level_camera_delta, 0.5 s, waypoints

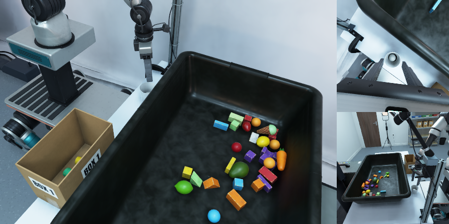R -40 669 868, 11 99 1, 7 0 -100, 67. Camera 1376, 4 72 69, 100 -6 0

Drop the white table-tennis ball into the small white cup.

R500443500500500500503
